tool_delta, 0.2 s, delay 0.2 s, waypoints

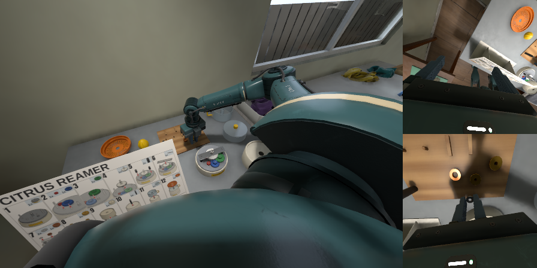R -39 532 434, -2 100 0, 82 1 57, 17. L -552 131 65, 0 100 0, 74 0 67, 110. Base. Head -42 48. Camera 1383, 0 74 67, 100 0 0

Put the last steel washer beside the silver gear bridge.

R442528450500499500492 L500500500 B499500500 E503498
